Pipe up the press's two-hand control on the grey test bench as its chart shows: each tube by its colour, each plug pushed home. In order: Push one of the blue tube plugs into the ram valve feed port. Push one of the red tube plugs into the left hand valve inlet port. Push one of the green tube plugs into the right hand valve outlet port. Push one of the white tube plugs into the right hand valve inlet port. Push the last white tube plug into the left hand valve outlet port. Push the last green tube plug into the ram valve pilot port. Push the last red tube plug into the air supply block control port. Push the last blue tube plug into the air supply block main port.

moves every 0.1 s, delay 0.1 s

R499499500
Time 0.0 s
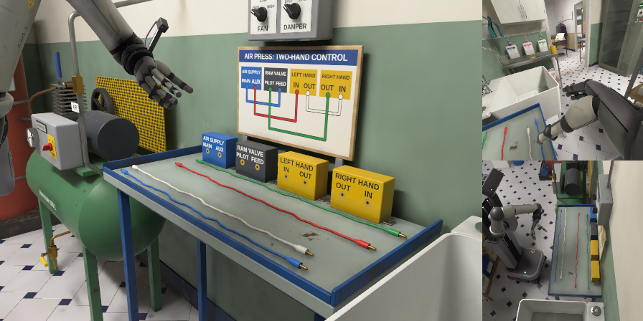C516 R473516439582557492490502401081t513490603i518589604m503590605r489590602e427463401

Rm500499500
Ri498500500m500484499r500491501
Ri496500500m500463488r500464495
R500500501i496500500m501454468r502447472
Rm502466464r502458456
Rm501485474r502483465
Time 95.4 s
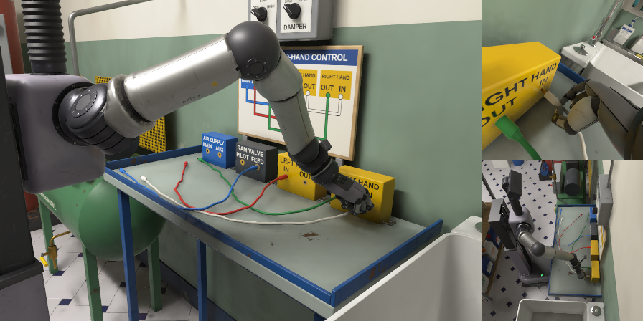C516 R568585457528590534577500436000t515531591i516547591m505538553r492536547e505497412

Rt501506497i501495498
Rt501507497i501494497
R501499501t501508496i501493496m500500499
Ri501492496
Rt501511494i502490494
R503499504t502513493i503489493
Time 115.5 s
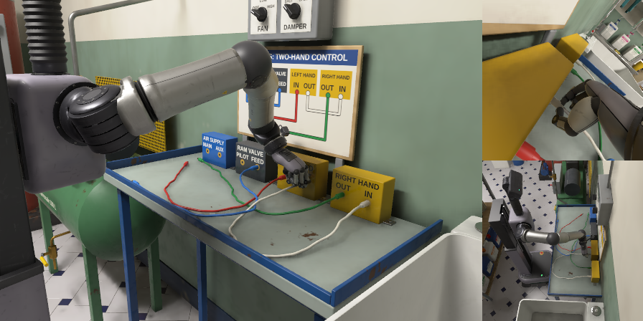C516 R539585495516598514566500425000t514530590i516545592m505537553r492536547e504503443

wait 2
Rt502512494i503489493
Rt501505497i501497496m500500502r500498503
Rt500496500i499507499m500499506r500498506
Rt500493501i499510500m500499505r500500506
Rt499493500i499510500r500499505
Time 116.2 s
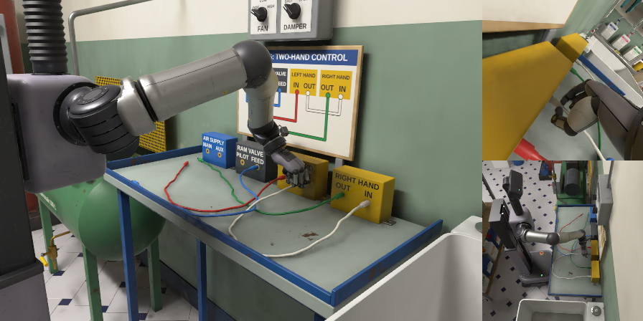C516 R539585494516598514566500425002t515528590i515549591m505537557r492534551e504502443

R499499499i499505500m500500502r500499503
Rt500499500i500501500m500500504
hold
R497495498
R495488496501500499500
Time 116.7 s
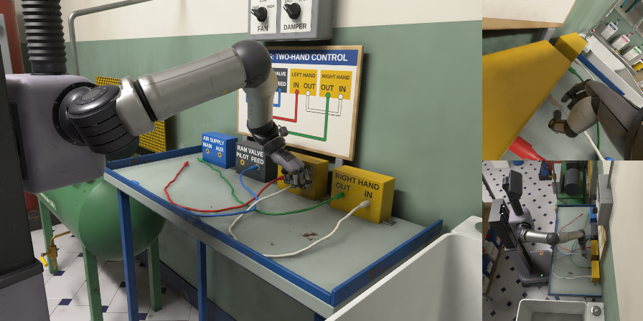C516 R539585494516598514566500425010t515523591i515555591m505536562r492534555e504502443

R492481493502500497500e501490485
R488476490506500493500
R484476488509500490500
R482478487511500488500
R483482487511500488500
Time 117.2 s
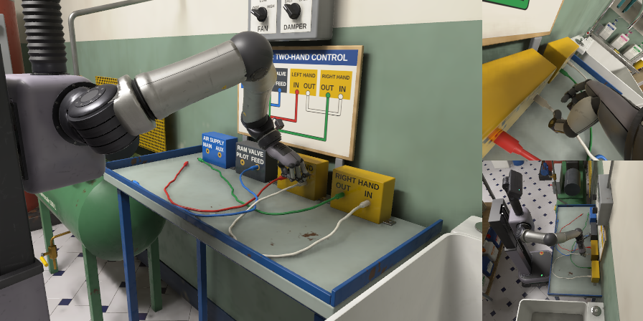C516 R535577490525594522566500425010t515523591i515555591m505536562r492534555e504497435

R485486489509500489500
R489490491507500491500
hold
hold
hold
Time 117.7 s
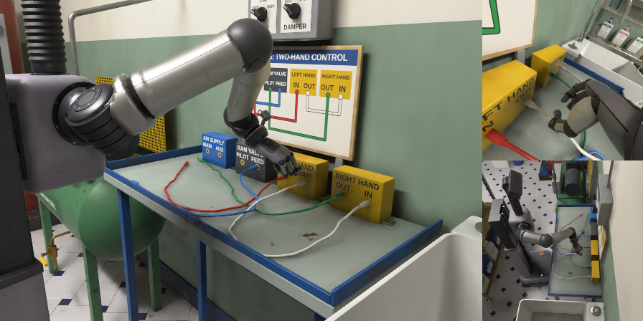C516 R531573487535588531566500425010t515523591i515555591m505536562r492534555e504494430

hold
hold
R499497500
R499492500e500493500
R499484500e500485500
R499475500e500476500
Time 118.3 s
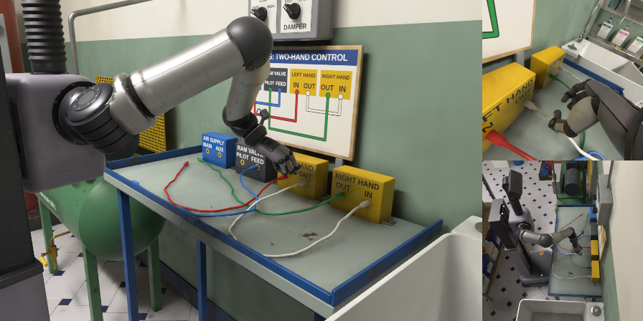C516 R531571487535588531566500425010t515523591i515555591m505536562r492534555e503492430

R498467501e499470498
R498464501e499468497
R499466500e499469498
R499469500e500471499
R499471500e500471500
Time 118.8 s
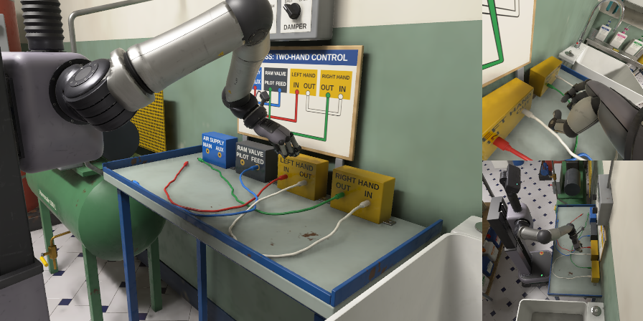C516 R531558487535588531566500425010t515523591i515555591m505536562r492534555e503480429

R499471500e500471500
R499471500e500471500
R499471500e500471500
R499474500e501473501
R499480501e501478502
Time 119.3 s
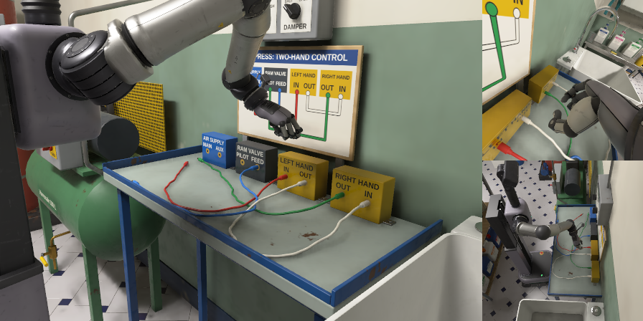C516 R531547487535588531566500425010t515523591i515555591m505536562r492534555e503469429

hold
hold
R499498500
hold
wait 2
B501502502
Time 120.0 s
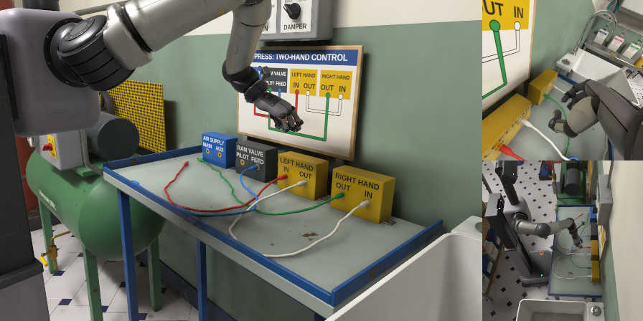C516 R531544487535588531566500425010t515523591i515555591m505536562r492534555e503466430

B503511508
B506525517
B509539527
B511549534
B512556538
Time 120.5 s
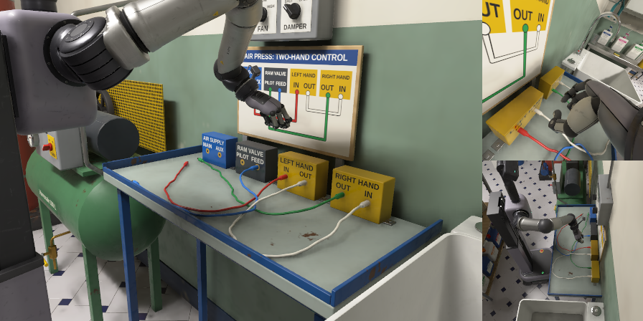C516 R517544510533588533572500431010t515523591i515555591m505536562r492534555e494466451

B512557539
B511554538
B510546533
B508535525
B505521515
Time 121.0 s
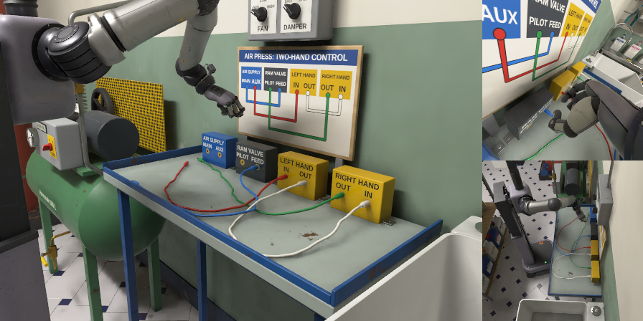C516 R490544544529588537580499440010t515523591i515555591m505536562r492534555e474466483

hold
hold
hold
hold
hold
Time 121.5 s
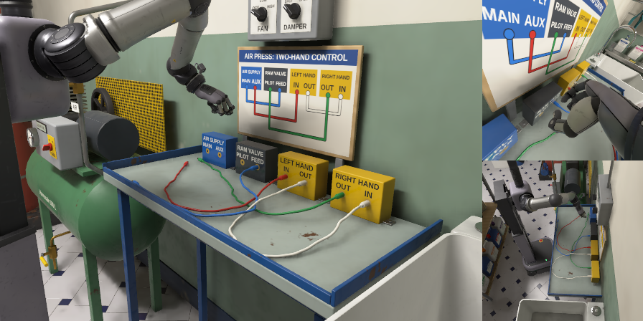C516 R488544547528588538581500441010t515523591i515555591m505536562r492534555e472466485

hold
hold
hold
R499504501500496500500t500501500i500499500
R497509502500492500500t500505499i500496499m500500499r500500499
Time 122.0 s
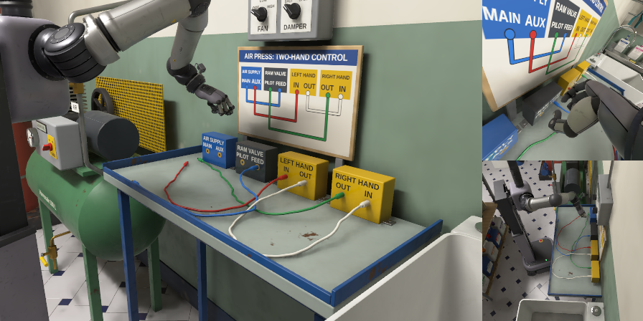C516 R487544547528588538581500441010t515523591i515555591m505536562r492534555e472466485

R497516503500487500500t500502499i500498499m499500500r499500500
R497521503500483500500t500499500i500500501m500500501r500500501
R497526504501480500500t500498501i500501501m500500501r500500501
R496528506501478500500
R496530506501477499500
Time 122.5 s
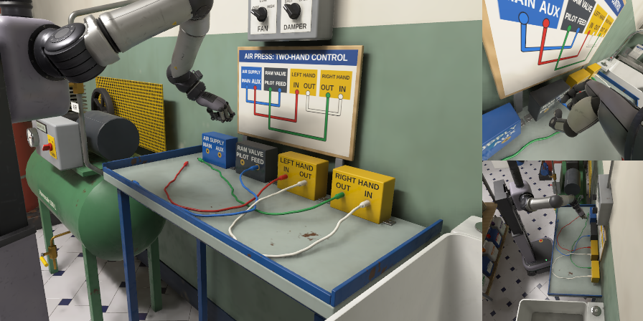C516 R486553549518588543592500461008t515524591i515554592m505536562r492534556e474469484

R496530506500476499500
R496530505501476500500
R496531505501476500500
R496531505501476500500
R497531505500476500500
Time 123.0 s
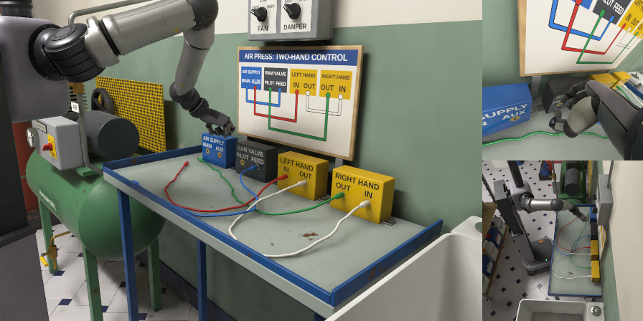C516 R485564552505588548599500489008t515524591i515554592m505536562r492534556e477475483

R497530506500476500500
R497530506501476500500
R497531506501476500500
R496531505501476500500
R496529505500477500500
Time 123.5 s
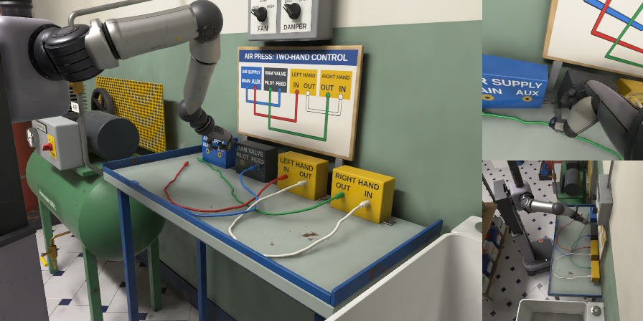C516 R483578554488587547597500525008t515524591i515554592m505536562r492534556e479483483

R497526504500479500500
R497522504500482500500
R498518503500486500500
R498511501500491500500
hold
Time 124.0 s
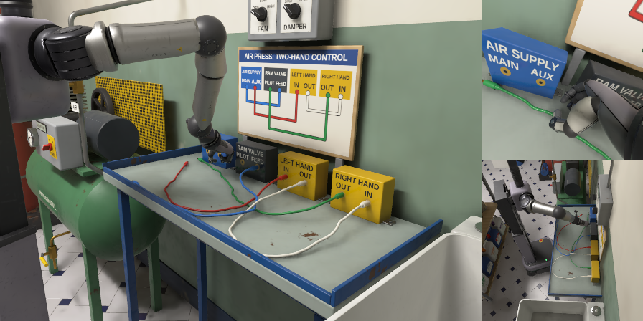C516 R482586556478587543589500546008t515524591i515554592m505536562r492534556e481490482

hold
R499500500
hold
hold
R497503504
R495508508500500501500
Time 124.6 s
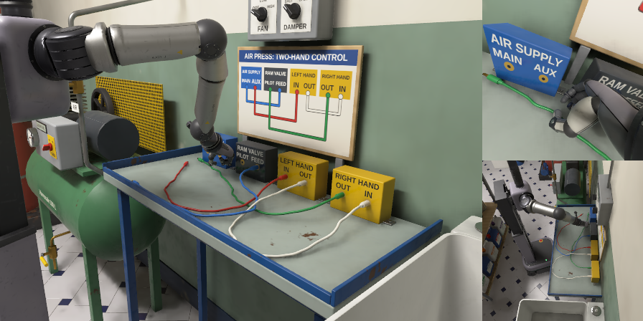C516 R482588556477587543587500549008t515524591i515554592m505536562r492534556e481490482

R495513509
R496516508
R497516505
R498515502
hold
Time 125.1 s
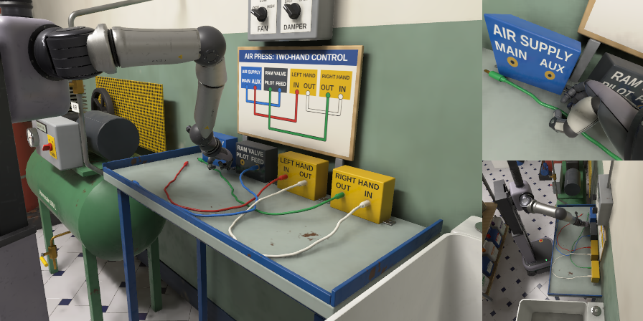C516 R481593559476587542587501549008t515524591i515554592m505536562r492534556e480495486

hold
hold
Rt499504500i500496500
Rt499505500i500495500
hold
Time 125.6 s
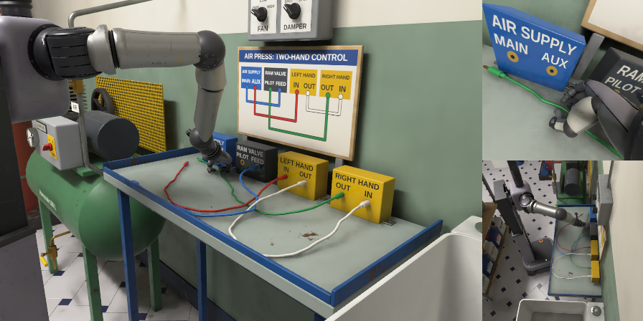C516 R481594559476587543587500549005t515526591i515552592m505536562r492534556e480496487

Rt500502500i501495500
Ri501495500
Rt500502500i501495500
Rt499503500i500495500
Rt499504500i500495499
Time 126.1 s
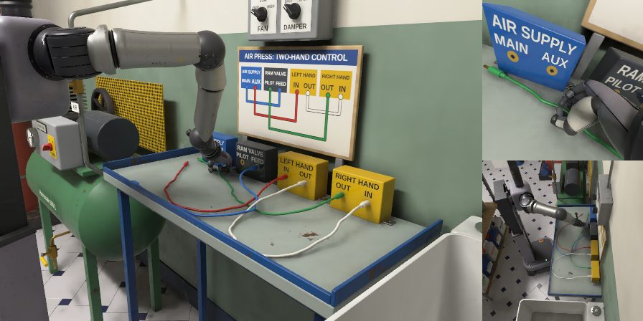C516 R481595559476587543587500549000t515530590i516545592m505536562r492534556e480496487

Ri501495499
Rt500501499i501498499
Rt500504498i501495497m500500499r500500499
R499502500t500507496i501493495m500500497r500500497
R499501499t500508496i501492495
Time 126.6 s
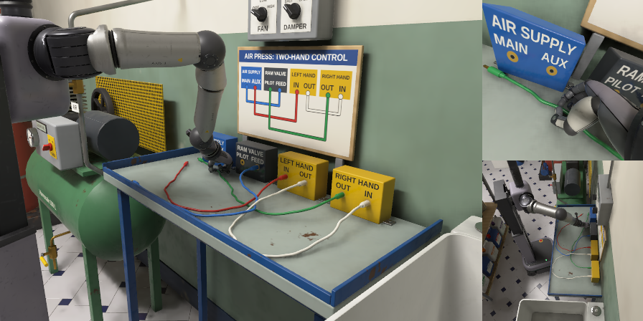C516 R481594559476587543587500549000t515530591i516544592m505536561r492534554e480496487

R498499494m500500497r500500497
R497497487m500500497
R496496478r500500498e507500477
R495496470t500507497i500494496m500500497r500500498e508500470
R493496464t499505498i499496497r500500498e508500466
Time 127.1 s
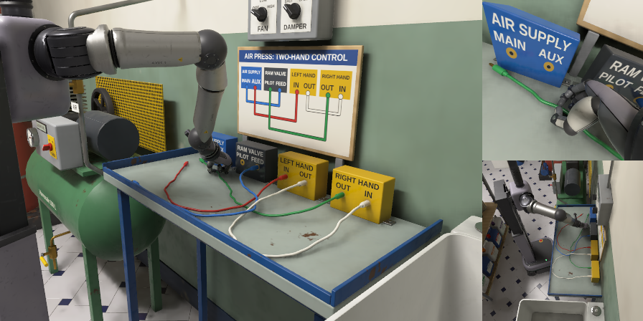C516 R480594553476587542587501548000t516530591i517544592m505536557r492534551e482496481

R492497460t499504499i499496498r500501498
R492498461t500504498m500501499r500501499
R493499463t500504498m500501500r500501500
R494500468
R494500474m500500501
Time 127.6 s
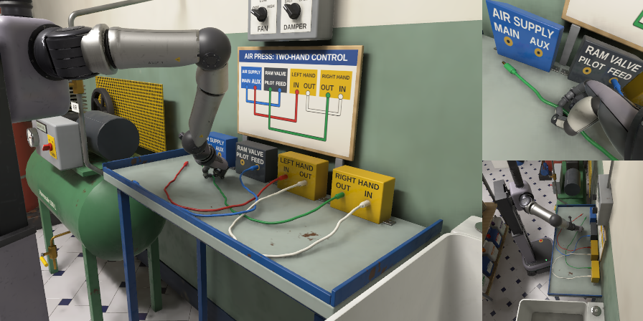C516 R478593538476587543587500548000t515530591i516544593m505537555r492535549e484495468

R496500483t500502498i500499498m500500502r500500502
Rt500498499i500506499r500499504
Rt500495500i499510499m500498504r500499505
R499499499t500494500i499509500m500498504r500499504
Rt500496500m500500505
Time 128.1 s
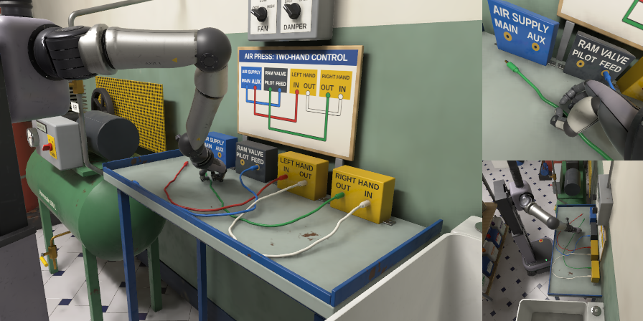C516 R477594534476587543587500549007t515525590i515554592m505535560r492534555e484496463

hold
hold
R499498501i500499500
R499491501
R497483504500501500500
R492478515500502500500
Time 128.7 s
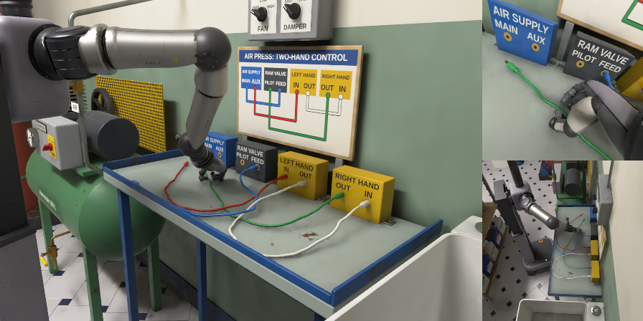C516 R477591534476587543588501548008t515524590i515554592m505536563r492534555e484494462

R486479528500503500500
R480486543500504499500
R476494552500505499500
R474500554499505499500
R474502551499505500500
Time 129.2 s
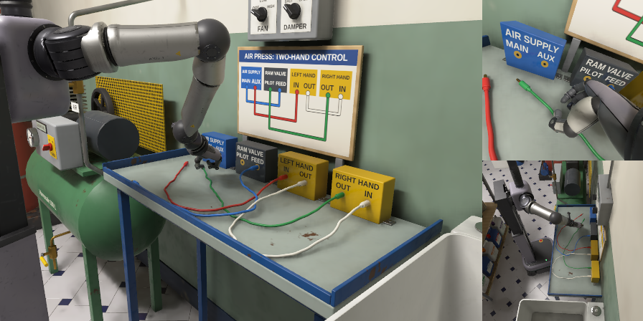C516 R470587550479587544590500544008t515524590i515554592m505536563r492534555e482491480

R477502543500504500500
R481501534500503500500
R487501522
hold
hold
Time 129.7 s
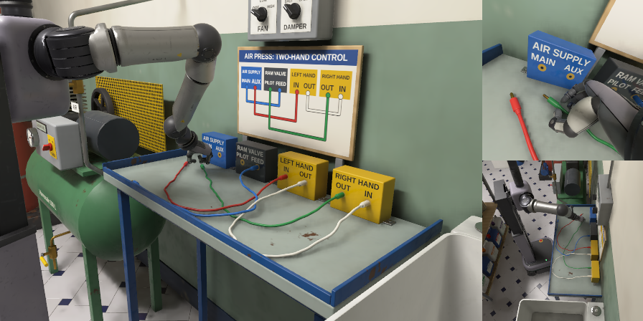C516 R464588562480588544592500540008t515524590i515554592m505536563r492534555e476492494

hold
hold
R500499500500503500500
R502500500500505500500
R503501500500508500500
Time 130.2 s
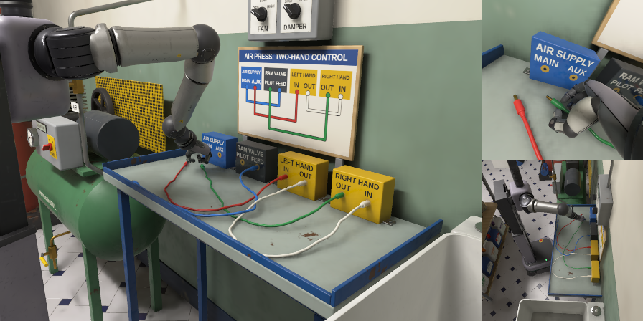C516 R464588563482588545593500537008t515524590i515554592m505536563r492534555e476492495

R504502500500510500500
R505502500500511499500e499507503
R506502500500513499500e499507503
R507502500500513500500e497507506
R506503501500513500500e496505508
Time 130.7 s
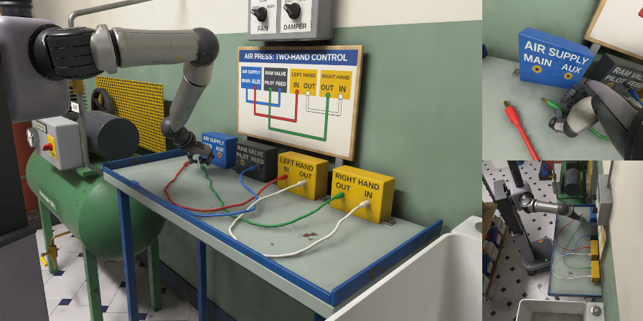C516 R467589563489588547597500523008t515524590i515554592m505536563r492534555e475494496

R504508500500511500500e496508508
R503513500500508499500
R502515500500505500500
R501515500
R499510500
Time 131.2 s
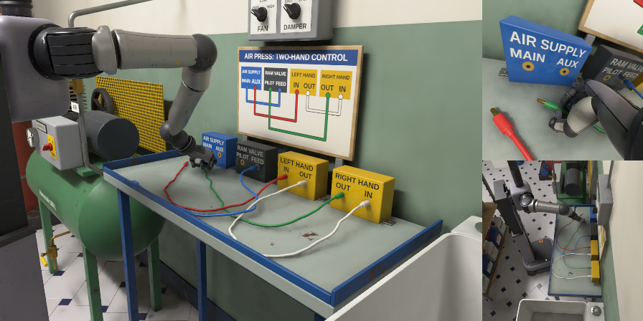C516 R468593563494588548599500513008t515524590i515554592m505536563r492534555e474498499

hold
hold
Rt500504500i501496500
Ri501495500
Rt500504500i500495500
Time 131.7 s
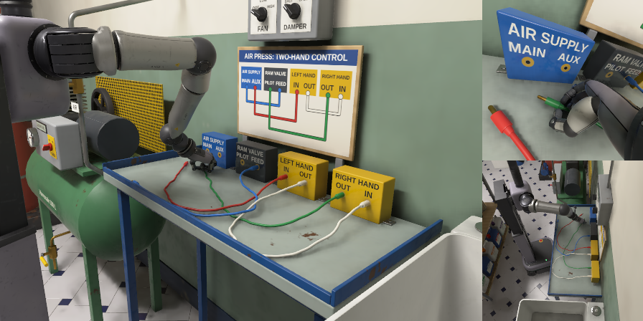C516 R468595563494588548599500512003t515527590i516550592m505536563r492534555e474499500

Ri500495500
Ri500495500
Rt499499500i500499500
Rt500504498i501495497m500500498r500500499
Rt501508496i502491495m500500497r500500497
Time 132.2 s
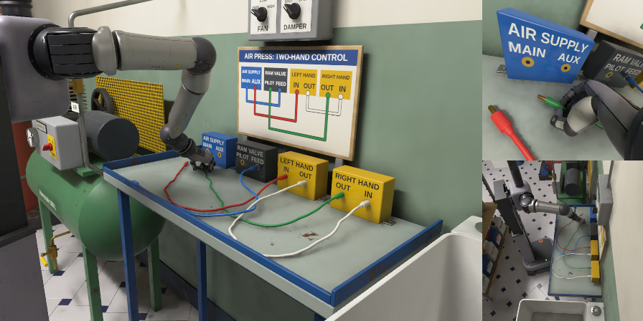C516 R468595563494588548599500512001t515528590i516547591m505536562r492533555e474499500

Rt501510496i502490495
Rt501508497i501492497m500500497r500500498
Rt500507497i500494497r500500498
Rt501509496i501492496m500500497r500500498
Ri502491495r500500498
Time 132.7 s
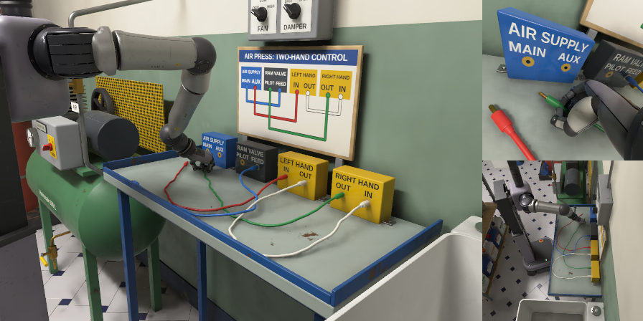C516 R468595563494588548599500513000t515529590i516545591m506537557r492534551e474499500

Rt501510495m500500497r500500498
Rr500500498
R499499500m500500498r500501498
R500492499500501499500
R500484497500502500500m500501498r500501499
R500477491500506500500t500507497i501494497r500501499
R501474484500511501500t500505498i501496498
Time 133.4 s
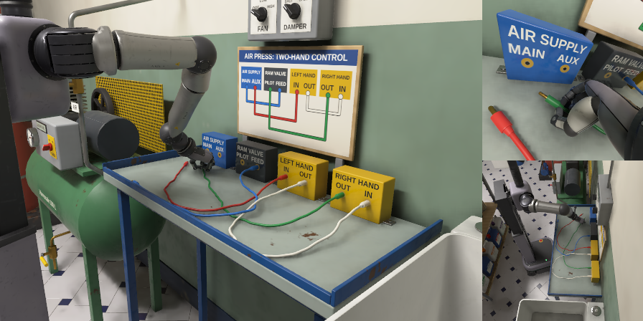C516 R469592562494588548599500511000t515529590i516545591m506537553r492535548e474497499

R502476477500516501500r500501499
R504479473500520502500r500501500
R505484472499522502500i501495498
R507487473497523502500
R509492476496523502500t501507497i501494497
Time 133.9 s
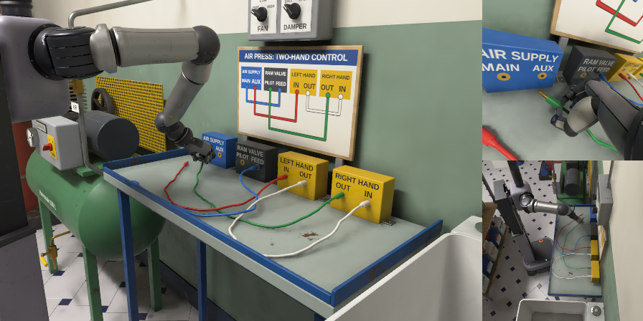C516 R471583552505588547599503485000t515528591i516545592m506538553r492536547e477492494

R511494479496523503500t500506498i500495498
R512497482496523503500
R513498483495522503500
R514499483495522504500i501495497m500500501
R514499483495522504500e504504492
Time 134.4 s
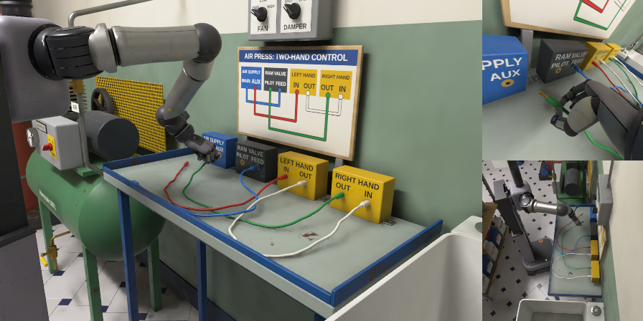C516 R476582545514591540591505458000t514528591i516545592m506538553r492536547e477492492

R514500484495522505500
R514501485494522506500
R514503486494522506500
R514504487494521507500
R514504489495518507500
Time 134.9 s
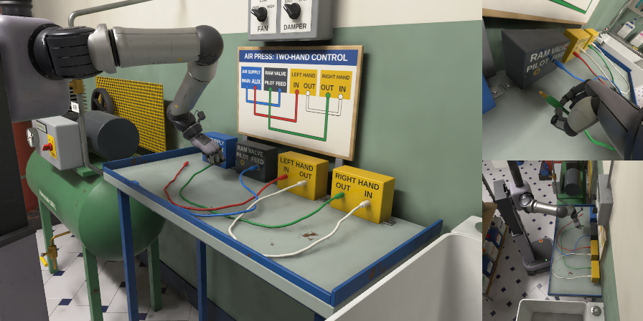C516 R482583538517594528573507432000t514529591i516545592m506538554r492536547e479493490

R514504493496516506500
R513503497497512505500
R512503501498508503500
R508501503
hold
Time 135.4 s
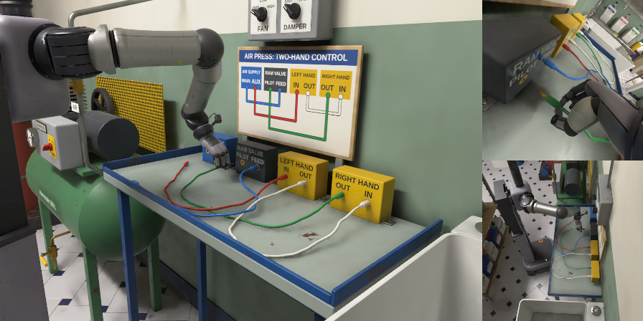C516 R488585536515597520559508420000t514529591i516545592m506538554r492536547e479495490

hold
R500499500
hold
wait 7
R500499501501499499500
R501499501502497497500
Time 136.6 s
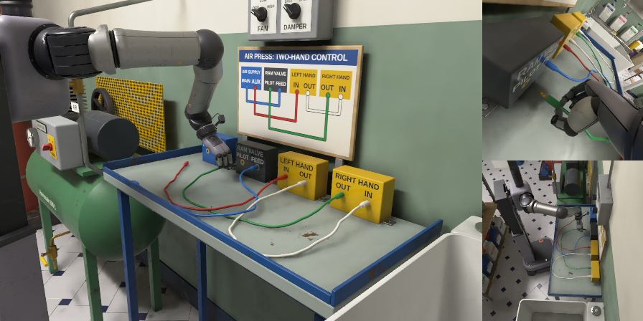C516 R489585537515597521559508420000t514529591i516545592m506538554r492536547e479495490

R502499502504495495500
R503499503505493493500
R504499503506493493500
R503499503507493493500
R503498503506493494500
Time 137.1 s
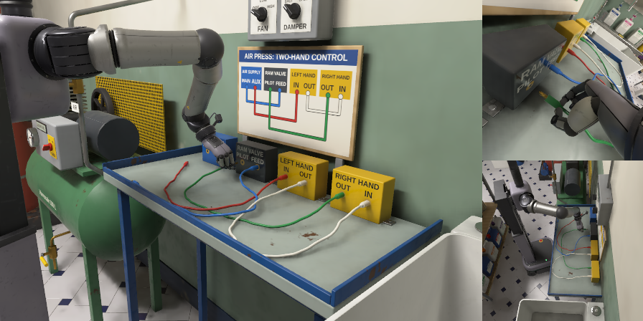C516 R490585538520594528565508425000t514529591i516545592m506538554r492536547e479495489

R502498502505494495500
R501499501503496496500
hold
hold
hold
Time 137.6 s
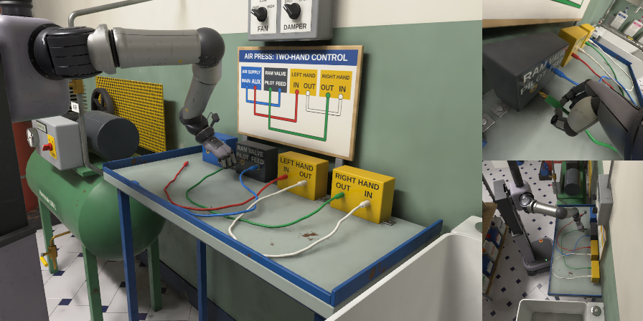C516 R491585539523591533570508429000t514529591i516545592m506538554r492536547e479494488

R499499500
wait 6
R502500501
R505502502
R506502503
R505501504
R505499505
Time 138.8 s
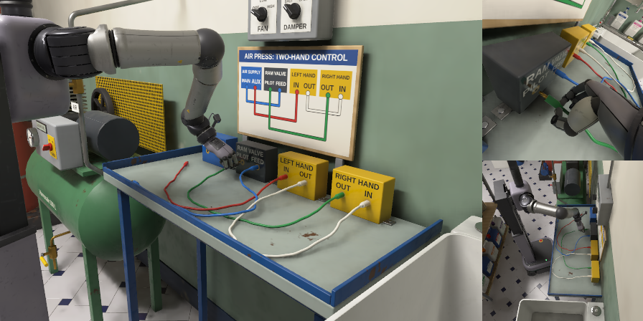C516 R493586540523591533570508429000t514529591i516545592m506538554r492536547e479495489

R504499505
R504498505
R504497505
Rt501506497i501494497
Rt502507497m500500499
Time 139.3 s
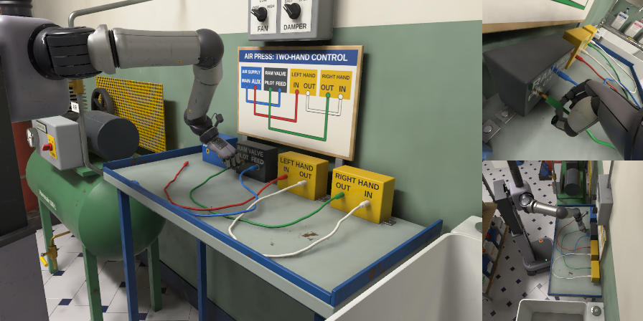C516 R495585541523592533570508429000t513529591i516545592m506538554r492536547e479495489

R502498504t502508496i502492496
Rt502509496i502491495
Rt502510495i501490494
Rt502511494i500489493
R501498504
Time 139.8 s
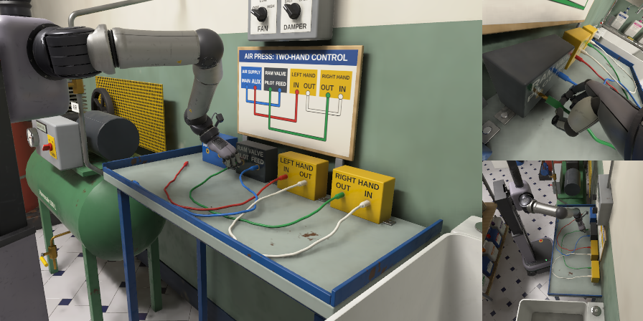C516 R495585541523592533570508429000t513529590i517545592m506538553r492536547e479495489

R497498501
R493498497t502511495
R489498494
R488499490500500500500t502509496i501491495
R490499492t502506497i500494497r500500499
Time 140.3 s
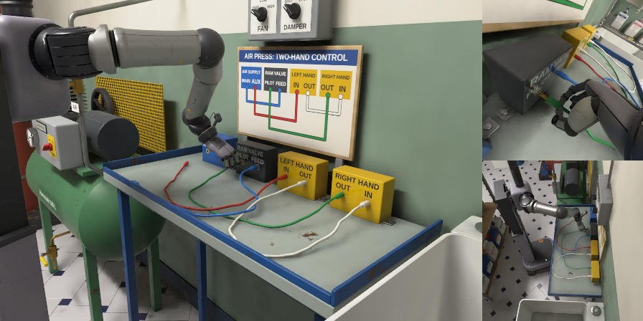C516 R492585539523591534570508429000t514529591i516545592m506537553r492536547e479494488

Rt502505498i501495498
Ri501495497
Rr500500501
Rm500500501
R499499499
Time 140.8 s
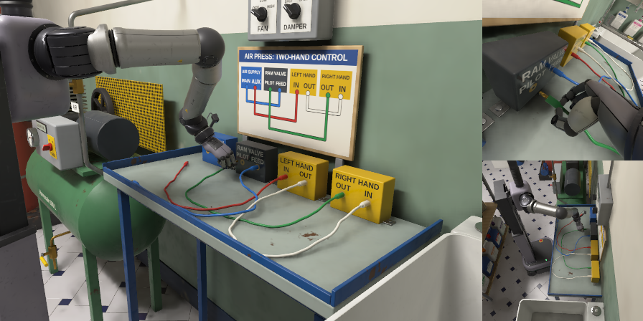C516 R491585538523591534570509429000t514529591i516545592m506537553r492536547e479494488

hold
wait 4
R503501503
R506502505
R507502506
R506501505
